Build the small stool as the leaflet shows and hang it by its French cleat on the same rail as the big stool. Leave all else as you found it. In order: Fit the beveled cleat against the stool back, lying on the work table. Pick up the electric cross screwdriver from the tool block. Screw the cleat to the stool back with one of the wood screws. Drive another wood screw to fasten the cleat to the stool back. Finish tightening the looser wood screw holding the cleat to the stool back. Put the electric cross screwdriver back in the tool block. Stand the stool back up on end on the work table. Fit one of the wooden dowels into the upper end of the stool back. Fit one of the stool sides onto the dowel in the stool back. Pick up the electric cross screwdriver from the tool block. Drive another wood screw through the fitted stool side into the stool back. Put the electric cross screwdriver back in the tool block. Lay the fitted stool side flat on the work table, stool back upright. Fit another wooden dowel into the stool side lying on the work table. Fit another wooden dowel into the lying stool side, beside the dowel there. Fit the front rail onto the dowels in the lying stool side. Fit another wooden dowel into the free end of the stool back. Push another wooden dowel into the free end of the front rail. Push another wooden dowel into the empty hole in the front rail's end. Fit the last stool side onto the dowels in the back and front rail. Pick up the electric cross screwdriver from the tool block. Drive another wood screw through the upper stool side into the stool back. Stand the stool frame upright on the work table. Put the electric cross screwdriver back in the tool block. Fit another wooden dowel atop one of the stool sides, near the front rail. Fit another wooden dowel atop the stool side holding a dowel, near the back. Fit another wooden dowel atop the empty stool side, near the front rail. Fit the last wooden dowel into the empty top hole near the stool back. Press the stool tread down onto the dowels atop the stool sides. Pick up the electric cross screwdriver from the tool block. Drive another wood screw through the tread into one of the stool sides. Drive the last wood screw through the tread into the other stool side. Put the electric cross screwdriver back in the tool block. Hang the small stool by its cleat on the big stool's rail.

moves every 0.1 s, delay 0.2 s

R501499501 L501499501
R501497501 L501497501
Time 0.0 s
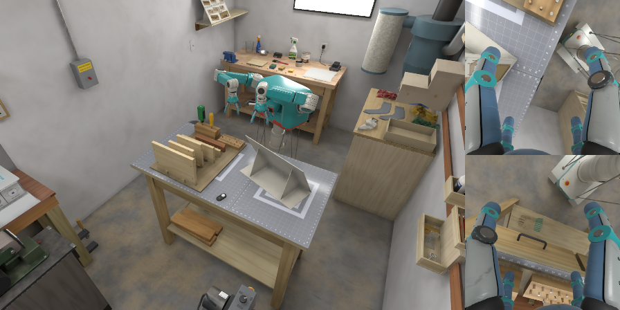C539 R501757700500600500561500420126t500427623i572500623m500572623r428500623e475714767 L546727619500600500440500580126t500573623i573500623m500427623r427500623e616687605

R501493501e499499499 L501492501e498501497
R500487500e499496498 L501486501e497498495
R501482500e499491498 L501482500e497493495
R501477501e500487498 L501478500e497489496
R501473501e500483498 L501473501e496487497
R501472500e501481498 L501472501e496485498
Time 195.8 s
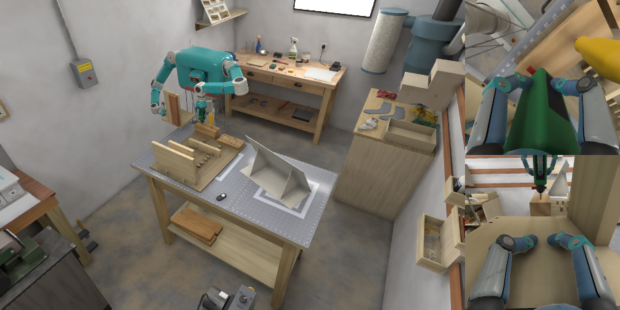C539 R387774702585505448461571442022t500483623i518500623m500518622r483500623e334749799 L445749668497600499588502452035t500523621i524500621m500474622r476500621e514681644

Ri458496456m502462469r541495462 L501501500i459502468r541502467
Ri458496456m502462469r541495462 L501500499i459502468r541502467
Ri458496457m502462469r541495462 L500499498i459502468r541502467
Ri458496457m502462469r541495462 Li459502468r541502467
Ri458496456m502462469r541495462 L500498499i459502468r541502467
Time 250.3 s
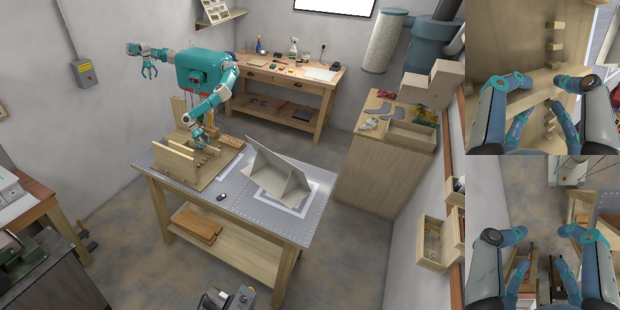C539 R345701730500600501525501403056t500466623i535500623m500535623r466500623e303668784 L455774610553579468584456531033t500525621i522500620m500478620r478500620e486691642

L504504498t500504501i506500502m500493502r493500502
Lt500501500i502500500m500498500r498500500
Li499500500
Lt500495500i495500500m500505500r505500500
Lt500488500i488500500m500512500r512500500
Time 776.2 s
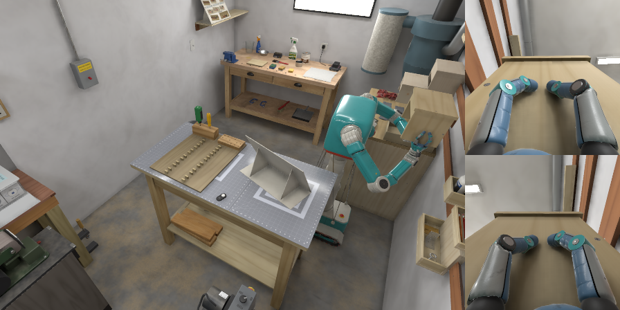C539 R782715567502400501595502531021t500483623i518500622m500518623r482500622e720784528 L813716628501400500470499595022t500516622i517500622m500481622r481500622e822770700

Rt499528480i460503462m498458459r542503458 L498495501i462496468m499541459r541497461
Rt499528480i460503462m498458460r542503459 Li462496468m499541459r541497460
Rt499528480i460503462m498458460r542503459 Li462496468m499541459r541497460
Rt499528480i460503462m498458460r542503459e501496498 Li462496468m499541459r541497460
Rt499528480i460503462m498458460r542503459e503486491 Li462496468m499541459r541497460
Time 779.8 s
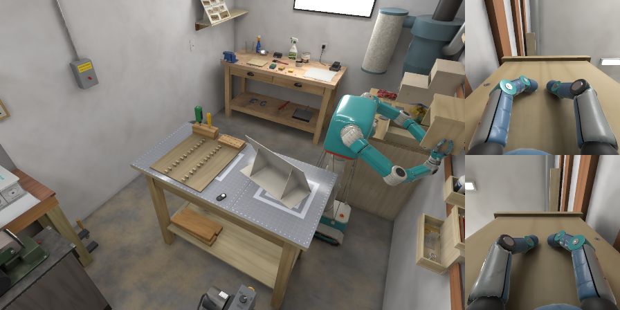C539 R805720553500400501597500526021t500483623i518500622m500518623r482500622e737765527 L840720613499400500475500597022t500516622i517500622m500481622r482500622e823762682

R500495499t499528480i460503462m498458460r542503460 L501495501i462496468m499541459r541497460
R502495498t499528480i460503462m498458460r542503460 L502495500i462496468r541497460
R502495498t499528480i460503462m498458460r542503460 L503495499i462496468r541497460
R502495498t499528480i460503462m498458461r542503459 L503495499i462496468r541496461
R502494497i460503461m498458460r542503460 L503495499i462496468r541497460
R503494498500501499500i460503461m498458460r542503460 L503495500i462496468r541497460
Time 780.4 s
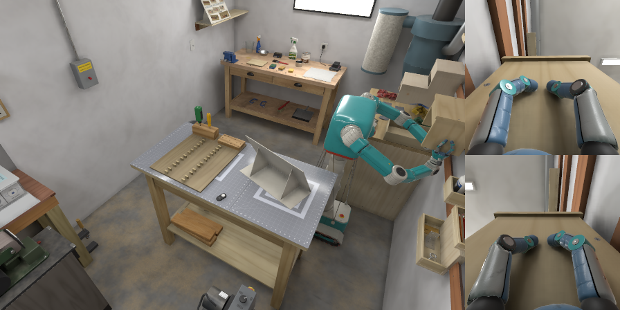C539 R807720552500400501597500526021t500483623i518500622m500518623r482500622e738764528 L841720612499400500475500597022t500517622i517500622m500481622r482500622e822762681

R503495498i460503461m498458460r542503460 L503495500i462496468r541497460
R502495498i460503461m498458460r542503458 L503495499i462496468r541496461
R502495497i460503461m498458460r542503458 L503495499i462496468r541496461
R502494497i460503462m498458461r542503459 L503495499i462496468r541496460
R502494498i460503462m498458461r542503459 L503495500i462496468r541496461
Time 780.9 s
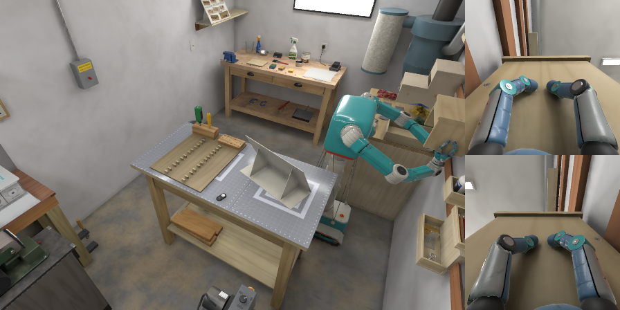C539 R809720551500400502597500526021t500483623i518500622m500518623r482500622e740764530 L844720610498400500474500597022t500517622i517500622m500481622r482500622e822761678

R498495501t499528479i460503461m498458460r542503460 L498496502i462496468r541496460
R497495501i460503462m498458461r542503460 L498496502i462496468r541496460
Ri460503462m498458461r542503459 Li462496468r541496460
Rt499528480i460503462m498458461r542503460 Li462496468r541496460
Ri460503461m498458460r541503460 Li462496468r541496460
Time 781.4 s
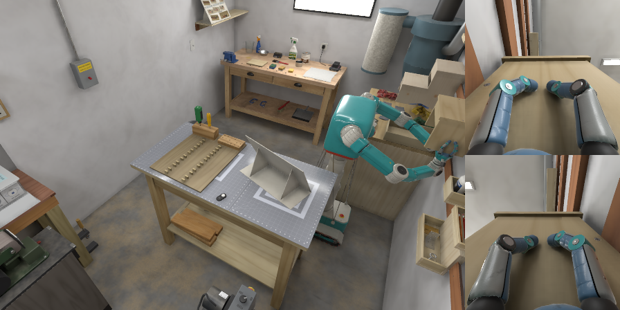C539 R810720550500400502597500526021t500483623i518500622m500518623r482500622e740764530 L845720610499400500475500597022t500516622i517500622m500481622r482500622e821761677

Rt499528480i460503462m498458461r542503460 Li462496468r541496460
R497495500t499528480i460503462m498458461r542503460 Li462496468r541496460
R497497500t499528480i460503462m498458461r542503460 L498496502i462496468r541496460
R497499500i460503461m498458460r541503460 L498499502i462496468r541496460
R497500501t499528480i460503462m498458461r542503460 L498501503i462496468r541496461
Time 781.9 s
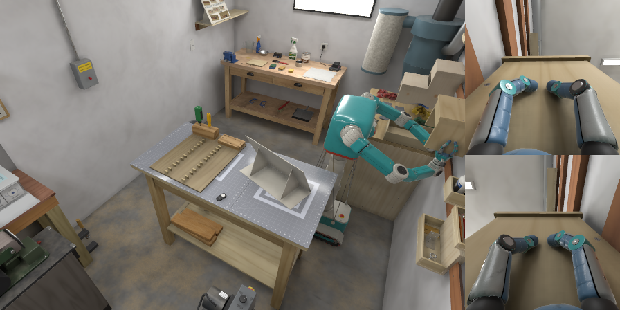C539 R810720550500400502597500526021t500483623i518500622m500518623r482500622e740764530 L845720610499400500475500597022t500516622i517500622m500481622r482500622e821761677

R497501501t499528480i460503462m498458461r542503460 L498501503i462496468r541496461
R497501501i460503461m498458460r541503460 L498501503i462496468m499541458r541496460
R497500500i460503461m498458460r541503460 L498501502i462496467m499541458r541496460
R497500500t499528480i460503462m498458461r542503460 L498501502i462496468r541496461
R497501501t499528480i460503462m498458461r542503460 L498501502i462496468r541496461
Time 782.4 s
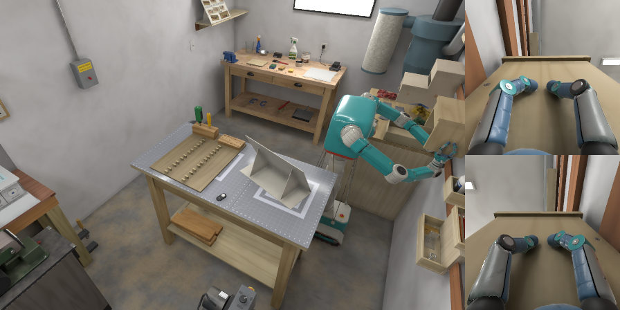C539 R810722550499400502597500526021t500483623i518500622m500518623r482500622e740765531 L845722610498400500475500597022t500516622i517500622m500481622r481500622e821762677

R497501501t499528480i460503462m498458461r542503460 L498501503i462496468r541496460
R497501501i460503461m498458460r542503460 L498501503i462496468r541496460
R497501500i460503461m498458460r541503460 L498501502i462496468m499541458r541496460
R497501500i460503461m498458460r541503460 L498501502i462496468m499541458r541496460
R498501500i460503461m498458460r541503460 L498501502i462496468r541496461
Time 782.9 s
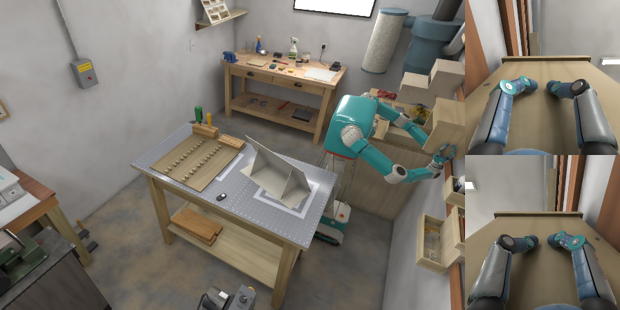C539 R810725551499400502597500526021t500483623i518500622m500518623r482500622e740766532 L845725610498400500475500597022t500516622i517500622m500481622r482500622e820764677

R498501500i460503461m498458460r542503460 L498501502i462496468r541496461
R497501500i460503462m498458461r542503459 L498501502i462496468r541496461
R497501501i460503462m498458461r542503459 L498501502i462496468m499541458r541496461
R497500501i460503461m498458460r542503460 L498501503i462496468r541496461
R498500501i460503462m498458461r542503460 L498501503i462496468r541496461
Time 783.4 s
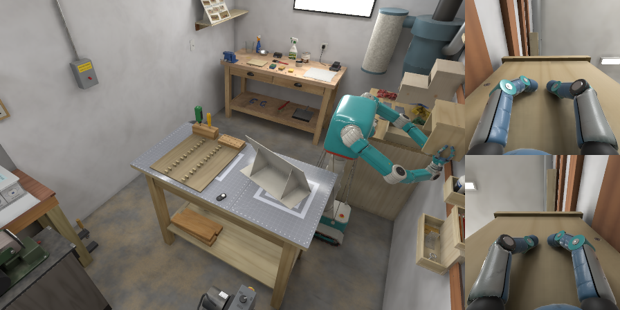C539 R810728550499400502597500526021t500483623i518500622m500518623r482500622e740768533 L845728610498400500475500597022t500516622i517500622m500481622r481500622e819765676

R498501500i460503461m498458460r541503460 L498501502i462496468r541496461
R497501500i460503462m498458461r542503460 L498502502i462496468r541496461
R497502500i460503461m498458460r542503460 L498504502i462496468r541496461
R497495501i460503461m498458460r541503460 L497496501500500500500i462496468r541496461
Ri460503461m498458460r541503460 L497495502i462496468r541496461
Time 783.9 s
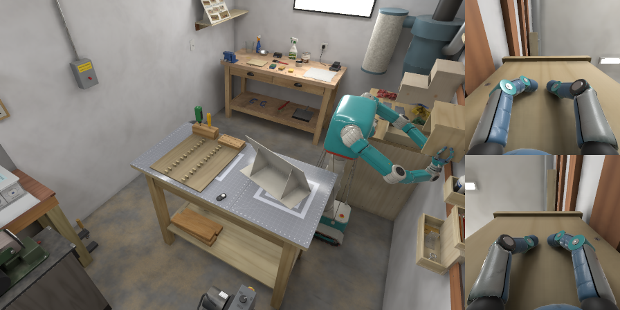C539 R810730550499400502597499526021t500483623i518500622m500518623r482500622e741768534 L845730610498400500474501597022t500517622i517500622m500481622r482500622e819766675

R497495501i459503461m498458460r542503459 Li462496468r541496460
Ri459503461m498458461r542503460 Li462496468r541496461
Ri459503461m498458460r541503460 Li462496468r541496460
Ri459503461m498458460r541503460 Li462496468r541496460
Ri459503461m498458460r541503460 Li462496467r541496460
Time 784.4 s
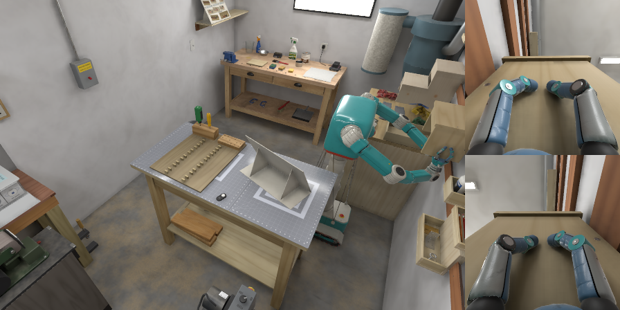C539 R810730550499400502597500526021t500483623i518500622m500518623r482500622e740768534 L845730610498400500475501597022t500517622i517500622m500481622r482500622e819766675

R497497500i459503461m498458460r542503460 L498497502499500500500i462496467r541496460
R497498500i459503461m498458460r541503460 L498499502i462496468r541496461
R498500500i459503461m498458460r541503460 L498500502i462496468r541496461
R498501500501501500500i459503461m498458461r541503461 L498502502i462496468r541496461
Ri459503461m498458461r541503461 Li462496468r541496461
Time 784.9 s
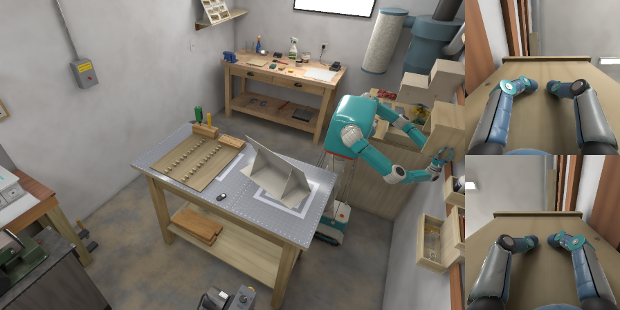C539 R810730550499400502597500526021t500483623i518500622m500518623r482500622e740768534 L845730610498400501475501597022t500517622i517500622m500481622r482500622e819766675

R497501500i460503461m498458461r541503461 L498502503500500501500i462496468r541496461
Ri460503461m498458461r541503461 Li462496468r541496461
Ri459503461m498458461r541503461 Li462496468r541496461
Ri459503461m498458461r541503461 Li462496468r541496461
Ri459503461m498458461r541503461 Li462496468r541496461
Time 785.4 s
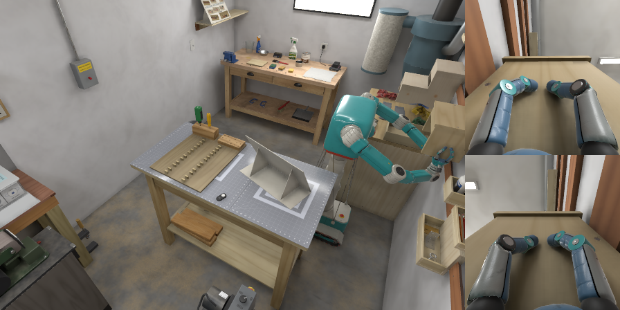C539 R810730550499400502597499526021t500483623i518500622m500518623r482500622e741768534 L845730610498400501475501597022t500517622i517500622m500481622r481500622e818766674

Ri459503461m498458461r541503461 Li462496468r541496461
R498502500i459503461m498458461r541503461 L498502502i462496468r541496461
R498502500502501501500i459503461m498458461r541503461 L498502502500500502500i462496468r541496461
R498502500502501502500i459503460m498458460r542503460 L499502502501500502500i462496468r541496461
R498502500502501502500i459503461m498458461r541503461 L499502502501500502500i462496467m500541457r541496461
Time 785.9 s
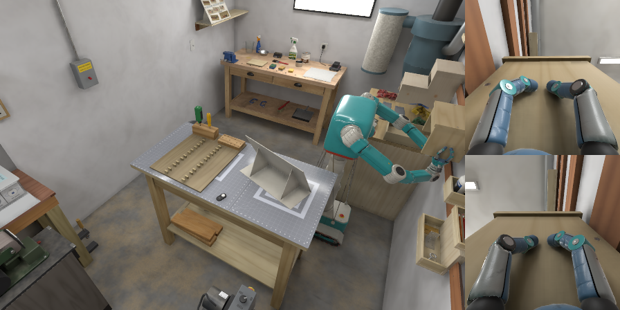C539 R810730550499400502597499526021t500483623i518500622m500518623r482500622e741768534 L845730610497400501475501597022t500517622i517500622m500481622r482500622e818766674

R499502499502501502500i459503461m498458461r541503461 L499503502t500476484i462496467m500541458r541496461
Ri459503461m498458461r541503461 L499503502501500503500i462496467r541496461
R499502499502501502500i459503461m498458461r541503461 Li462496467r541496461
Ri459503461m498458461r541503461 L500503501i462496467m500541456r541496461
Ri459503461m498458461r541503461 Li462496467r541496461
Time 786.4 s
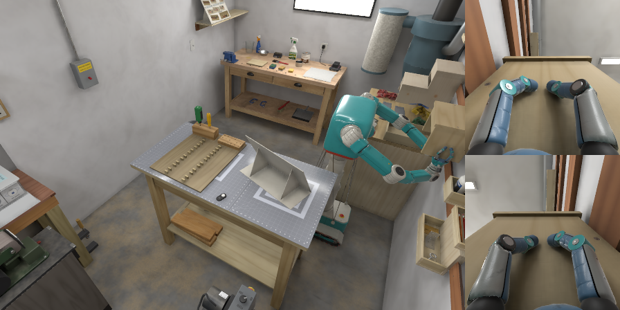C539 R810730550500400501597500526021t500483623i518500623m500518623r482500622e741769534 L845730610499400500475500597022t500517622i517500622m500481622r482500622e818766675

Ri459503461m498458460r541503461 Li462496467m500541458r541496461
Ri459503461m498458460r541503461 Li462496467r541496461
Ri459503460m498458460r541503461 Li462496467r541496461
R499496500501501500500i459503460m498458460r541503461 L499496500500500500500i462496467r541496461
Ri459503460m498458460r541503461 Li462496467m500541457r541496461
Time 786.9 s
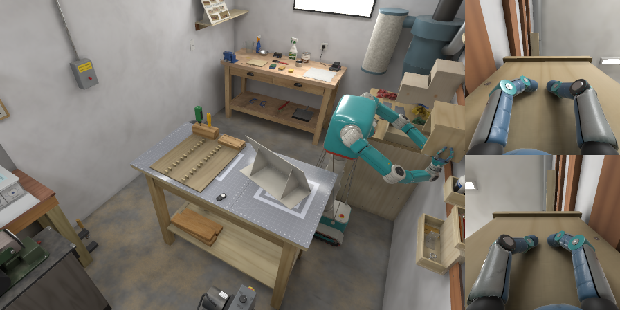C539 R810730550500400501597500526021t500483623i518500623m500518623r482500622e740769534 L845730610499400500475500597022t500517622i517500622m500481622r482500622e818766675

Ri459503460m498458460r542503460 Li461496467m500541458r541496461
Ri459503461m498458461r541503461 Li461496467r541496461
Ri459503461m498458461r541503461 Li461496467r541496461
R498495501i459503460m498458460r541503461 L498496501500500500500i461496467r541496461
Ri459503460m498458460r541503461 Li461496467r541496461
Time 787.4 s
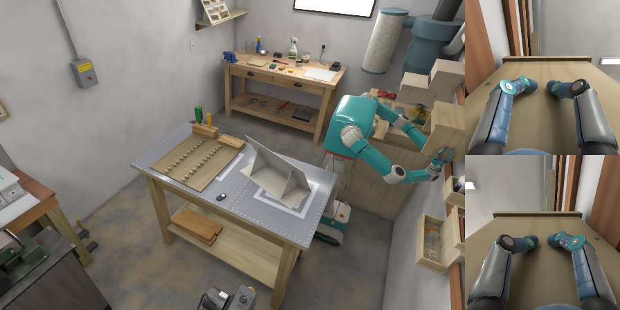C539 R810730550500400501597500526021t500483623i518500622m500518623r482500622e740769534 L845730610499400500475500597022t500517622i517500622m500481622r482500622e819766675

Ri459503460m498458460r541503461 Li461496467r541496461
Ri459503460m498458460r541503461 Li461496467r541496461
R499498501500500499500t500519489i471502480m498470480r530502480 L499498501t500484491i473498483m500530478r529498480
Rt500503499i494501498m500494498r506501498 Lt500497499i495499498m500506498r506499498
Rt500499500i501500500m500501500r499500500 Lt500501500i501500500m500499500r499500500
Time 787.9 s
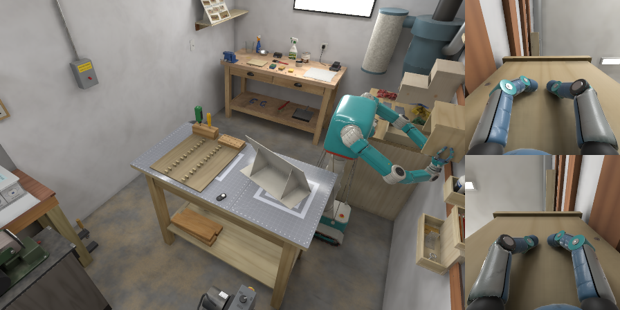C539 R810730550500400501597500526021t500483623i518500622m500518623r482500622e740769534 L845730610499400500475500597022t500517622i517500622m500481622r482500622e819766675

R498498501t500498500i503500500m500502500r498500500 Lt500502500i503500500m500497500r498500500
Rt500497499i503500499m500503499r497500499 Lt500503500i503500500m500497500r497500500
Rt500494500i506500500m500506500r495500500 Lt500507500i507500500m500494500r495500500
Rt500484500i516500500m500515500r485500500 Lt500517500i517500500m500484500r484500500
Rt500481500i518500500m500520499r480500500 Lt500519500i518500501m500482501r482500500
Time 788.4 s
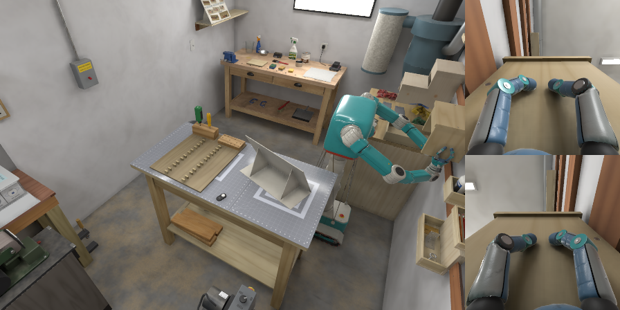C539 R810731550499400501597500526028t500480623i521500623m500521623r478500623e740769534 L845730610499400500475500597029t500520623i520500622m500478622r478500623e818766675

Rt500487500i514500500m500514500r486500500 Lt500513500m500488501r487500500
Ri507500500m500507500r494500500 Lt500505500
Rm500501500
hold
hold
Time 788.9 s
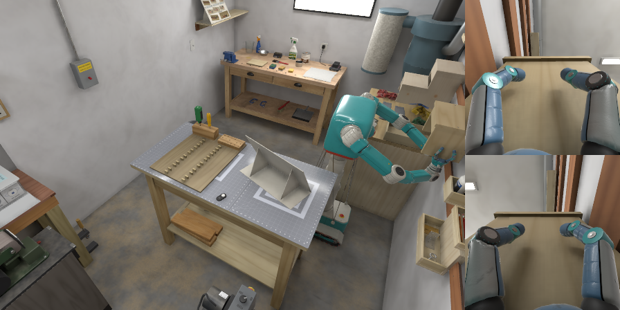C539 R810731550499400501597500526066t500461623i539500623m500540623r461500623e741769534 L845730610499400500475500597065t500540623i539500623m500461623r461500623e818766675

hold
R499505500500500501500 L499505501
R500511500 L499511501500500500500
R499513500 L498512501
R496509502500500499500 L496509503499500499500
R486504508 L486505509
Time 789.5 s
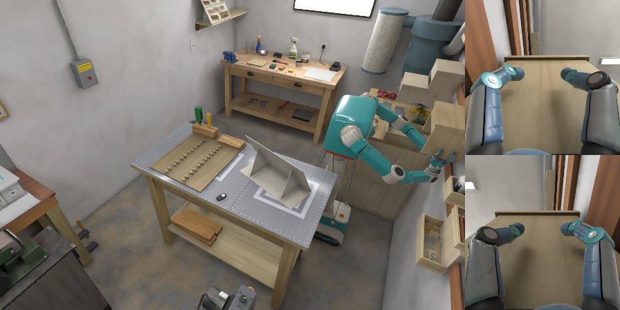C539 R810734550500400501597500526065t500461623i539500623m500539623r461500623e740770535 L845734610499400500475500597065t500540623i539500623m500461623r460500623e818767674

R476500515 L476501514
R471499518 L472498517
R471498518 L471498518
R471499517 L471499517
R471499517499500500500 L470499517
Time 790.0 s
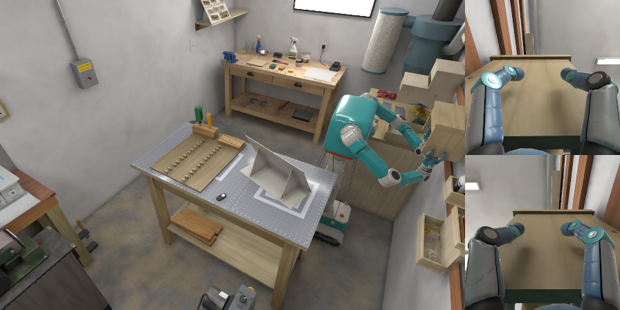C539 R800736556499400501597500526065t500461623i539500623m500539623r461500623e735774531 L835736616499400501475501597065t500540623i539500623m500461623r460500623e819771682

R471498518 L470499517
R471498518 L471499517
R471499517e487503492 L471498517e501502518
R472497517 L471496517500500499500
R473492516 L473492516
